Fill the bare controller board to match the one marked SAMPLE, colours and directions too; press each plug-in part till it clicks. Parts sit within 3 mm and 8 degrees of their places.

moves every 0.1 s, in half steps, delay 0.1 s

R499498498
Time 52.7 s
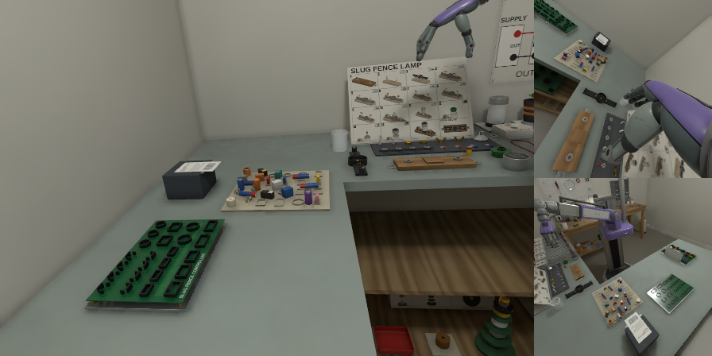C522 R613517477500600500407500536093t515490622i521603619m504605623r487605619l472601598e641476447

Rm500499500
Ri498500500m500485501r500493502l500498501
Ri496500500m500461494r500464501l501481507
Ri495500500m501443477r501442485l504457503
Rm502450466r503440464l509440482
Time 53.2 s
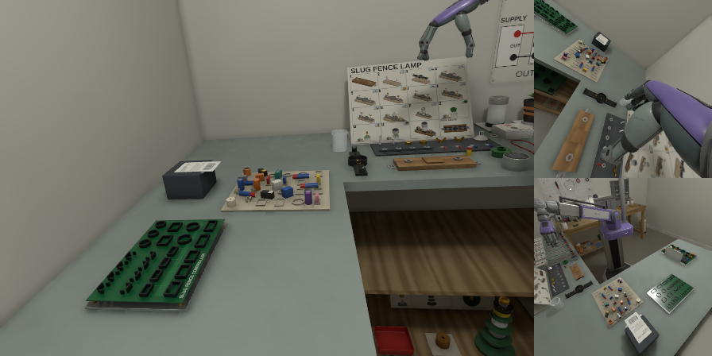C522 R613517477500600500407500536079t515490622i518603619m504565617r487569620l473581605e641476447

Rm502471471r504463462l509453467
Rr503485473l507475471
Rm501497494r501498490l502495487
Rr500499495l501499498
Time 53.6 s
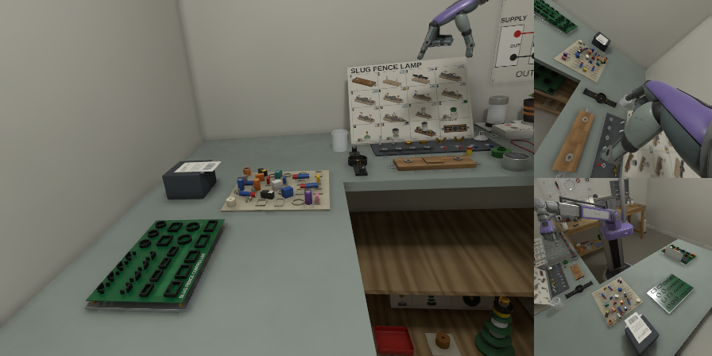C522 R613517477500600500407500536065t515490622i516603619m506537588r491532581l481533574e641476447

Rr500499497l501499497 B504503500
B513512500
Rr500499498 B525522501
B533530501
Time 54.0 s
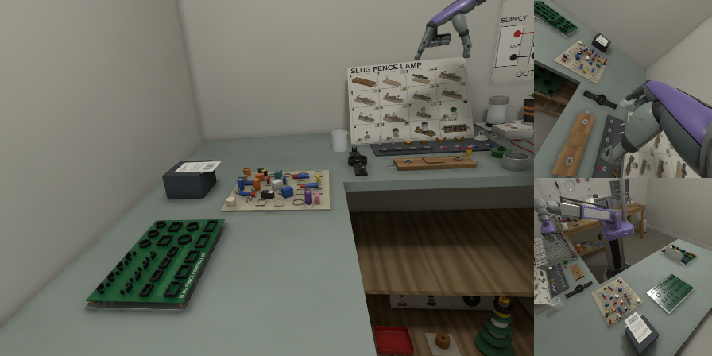C522 R606517475500600500407500536065t515490622i516603619m507536587r491532579l481532571e633476445

B538534501
B536533501
B530527501
B520518500
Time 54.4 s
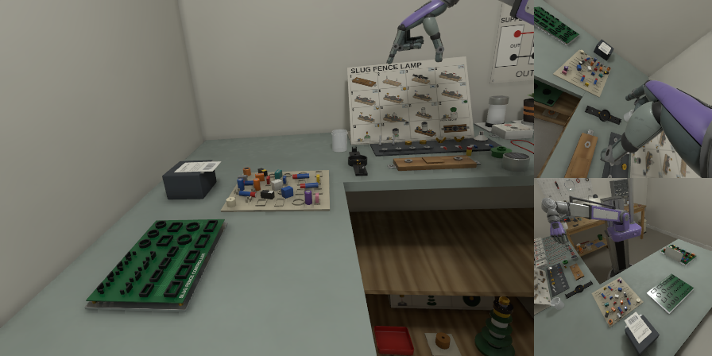C522 R585517467500600500407500536065t515490622i516603619m507536587r491531578l481532571e614476437

R505500502
hold
hold
hold
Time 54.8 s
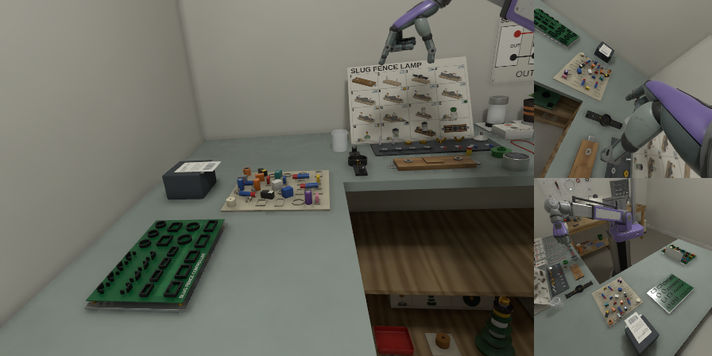C522 R584517467500600500407500536065t515490622i516603619m507536587r491531578l481532571e611476436

hold
hold
hold
R488494490512506504500
R471488479522512507500
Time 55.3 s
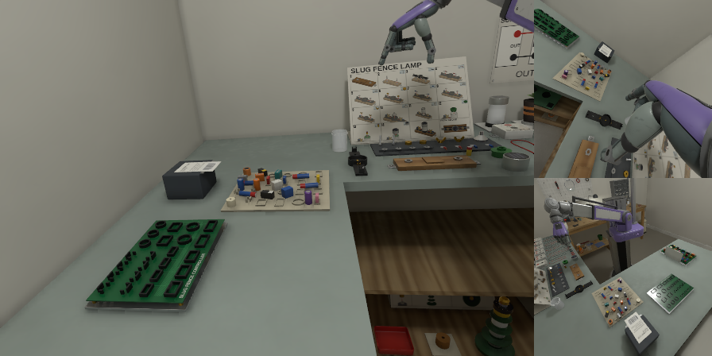C522 R583517467500600501407499537065t515490622i516603619m507536587r491531578l481532571e611476434

R447484458514504503500
R427484443500494500500t500502500i500499500
R414484433490488497500t500505500i499496501
R409484424488484496500t500509500i499493502
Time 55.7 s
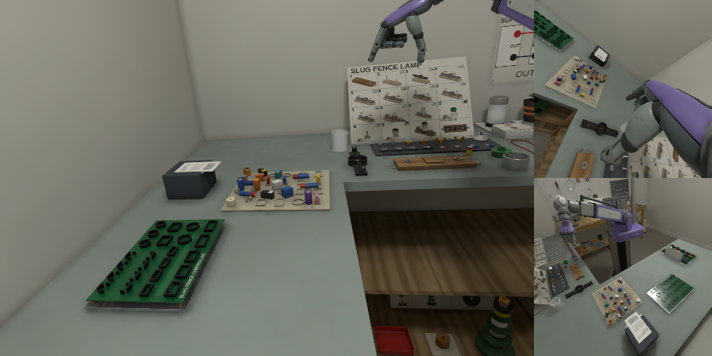C522 R570514457498600507407495537063t515491622i516602619m507536587r491531578l481532571e599474423

R410486420489484498500t500510500i500491503
R408486416491486499500t500511500
R412488415496488499500t500511500i500493502
R413488412498490501500t500511500i500492501
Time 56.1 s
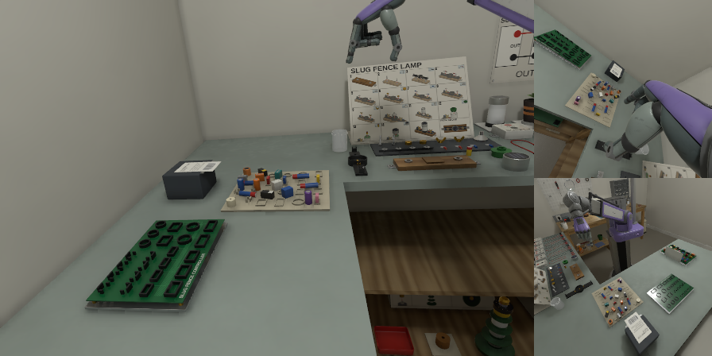C522 R551511439500600501404500527046t515504622i516593622m507536587r491531578l481532571e583472412

R413488410498490501500t500509500i500490501
R414488410498490501500t500506500i500490501
R418488408498490501500t500504500i500490501
R419486406499490503500t500504500i500489500
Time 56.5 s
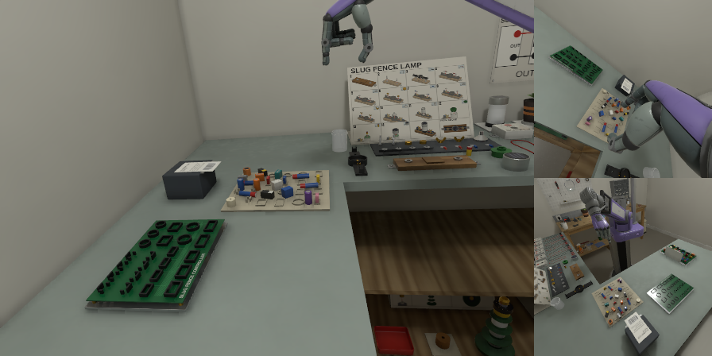C522 R532509420501600501402501520030t515514622i516581623m507536587r491531578l481532571e569470397

R421488405499490503500t500505500i500491500
R423488402498490501500t500506500
R426488401498490501500t500507500i500495500
R428488400499492503500t500507500
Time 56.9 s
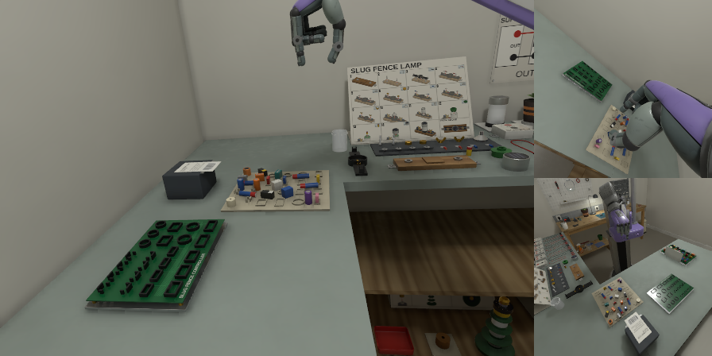C522 R515506399501600501401501513018t515520622i516571623m507536587r491531578l481532571e556468381

R432488399499492503500t500501499i500493499m500500499r500500499
R433488396498492501500t501511496i502485497m500499496r500499496l501500497
R436488393498492501500t500502500i500501500m499500500r500500499l501500500
R439488394499492503500t500504500i500499500m499500500l501500500
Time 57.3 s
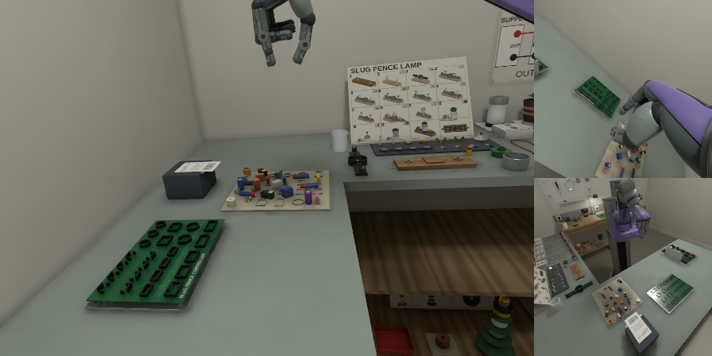C522 R500504377501600501400501508004t516528620i517559622m507536585r491531577l482532569e544466365

R448490402499492503500t501509498i501493498m500499498r500499497l501500498
R460494417t502518494i503482495m501498496r500499496l502499496
R476496439498496501500t499496501i498508501m500500502r500500501l500501501
R488498460i497515503m500501503
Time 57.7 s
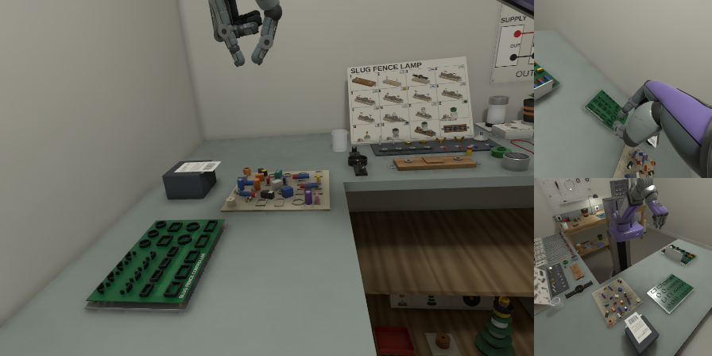C522 R490502358500600501400500503000t517539618i518552620m506535583r492530575l482531567e537465351

R497500480l500501502
R500500494l501500502
Ri500501500
R501498502498500501500
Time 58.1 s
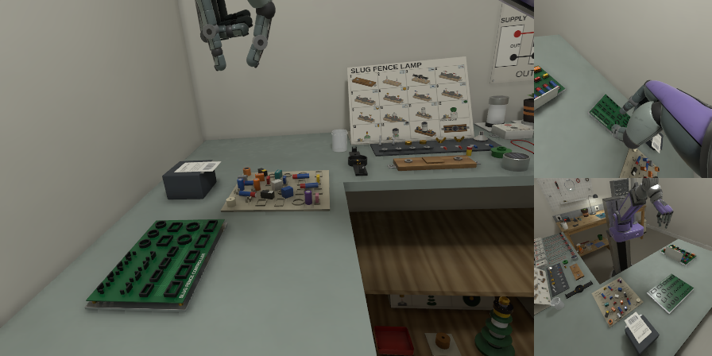C522 R489502353500600501400500502009t515527622i515568623m506536586r491531578l482532570e536466349

hold
R501502504
R504510516500496500500
R503522531500492500500
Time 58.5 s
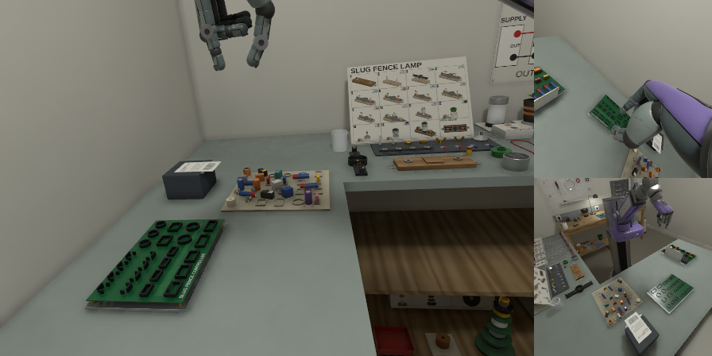C522 R489503354500600500400500502010t515527622i515568623m506536587r491531578l482532571e536466351

R506542553500484500500
R511560573501478502500
R518574585501472504500
R523578587505468507500
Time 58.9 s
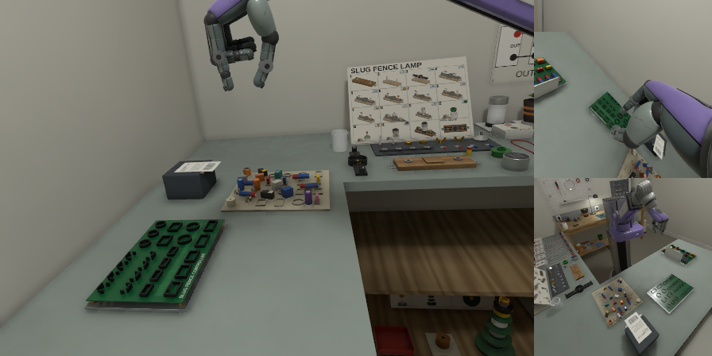C522 R490514366500600500401500488010t515527622i515568623m506536587r491531578l482532571e538477365

R526580591508468510500
R529582587510468511500
R531584587513468508500
R531584587515468505500
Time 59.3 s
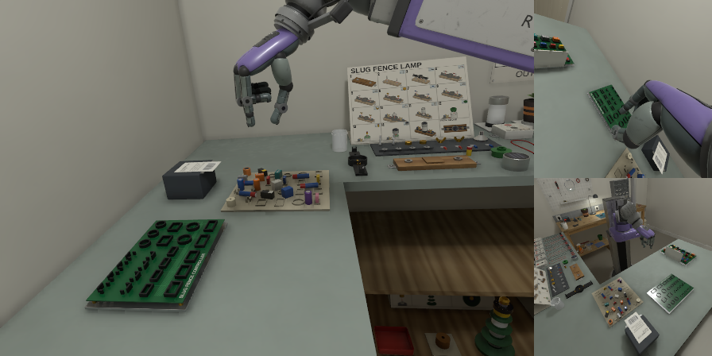C522 R495532386492600505407494464010t515527622i515568623m506536587r491531578l482532571e543492383

R530584585513464500500
R533586586511458496500
R534584583508456493500
R535586581505454490500
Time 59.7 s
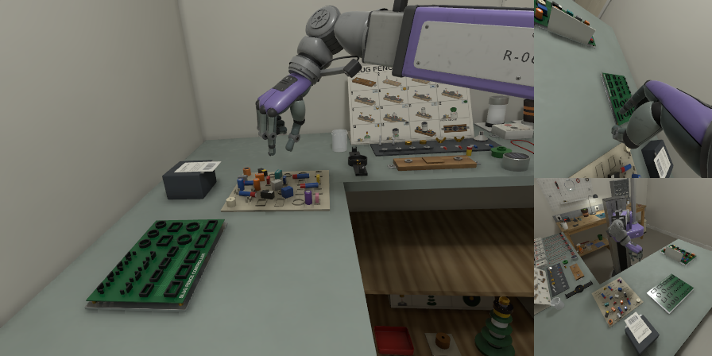C522 R502551404489599510421498439010t515527622i515568623m506536587r491531578l482532571e543506404

R535586579502454487500
R536584576497454486500
R532578567493458487500
R530568555494466489500
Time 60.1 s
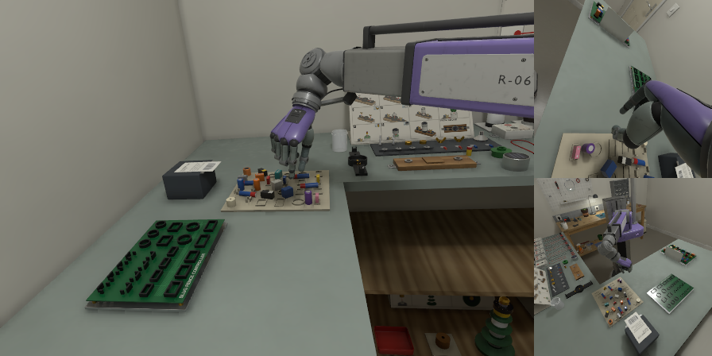C522 R510570421494600506447502415010t515527622i515568623m506536587r491531578l482532571e539521426

R522550537494478489500
R516532520493486492500
R507514508496492495500
hold
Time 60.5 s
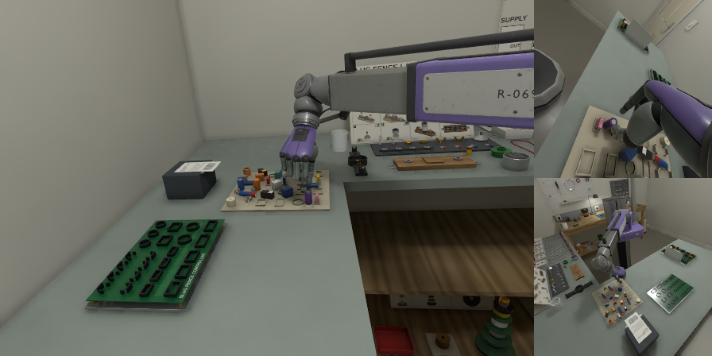C522 R514580428500600500461500408010t515527622i515568623m506536587r491531578l482532571e536528435

hold
R502498499500500500500
hold
R502504499
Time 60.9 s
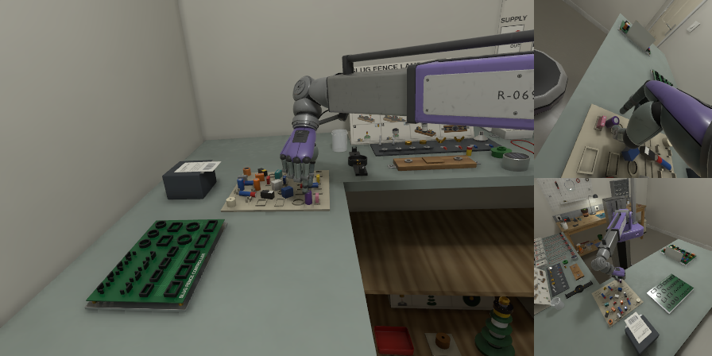C522 R514580428500600500461500408010t515527622i515568623m506536587r491531578l482532571e536528435

R501512497
R501518497
R502518499
R500514500t500503500i500498500
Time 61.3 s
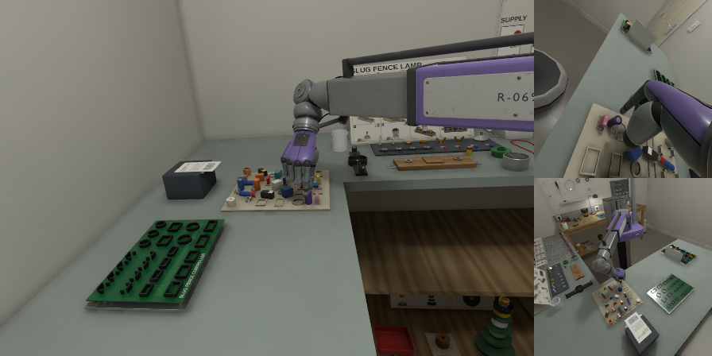C522 R515583428500600500461500408010t515527622i515568623m506536587r491531578l482532571e536531435

R500510500t500505501i500497500
Rt500505500i500496499
R502502499t500505500i500496499
Rt500505500i500498500
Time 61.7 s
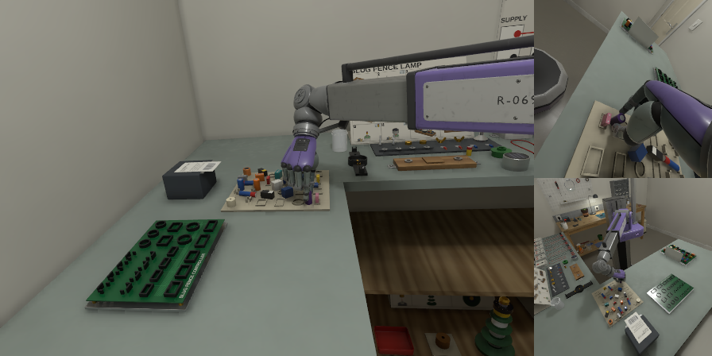C522 R514585428500600500461500408003t515531622i515564622m506536587r491531578l482532571e536533435

Ri500502501
Rt501504498i500501500r500500499l500500499
Rt501509496i501493498m500499496r500499496l501500497
Rt502513494i502485496m500498496l502499496
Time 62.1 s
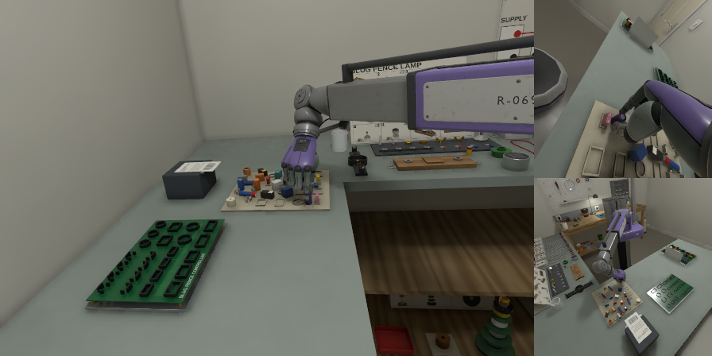C522 R515585428500600500461500408001t515535622i515565623m506536586r491531578l482532570e536533435

Rt501511496m500498496r500499496l502499496
R497490497t501511496m500498496r500499496l502499496
R490478495500502500500m500498496r500499496l501499496
R467474486500504500500m500499496r500499496l501499496
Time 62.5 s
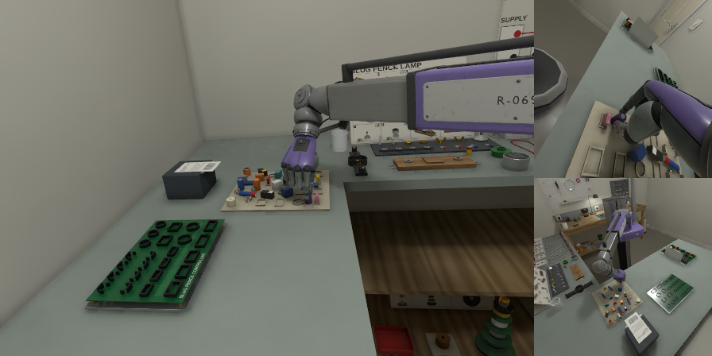C522 R514584428500600500461500408000t515536621i516563622m506534581r492530573l483531564e535531434

R433478473500508500500m500499496r500499496l501499496
R403482460501514502500t502512495m500499496r500499496l501500497
R390488454501518502500m500499496r500499496
R387492451500520500500m500499496r500499496l500501499
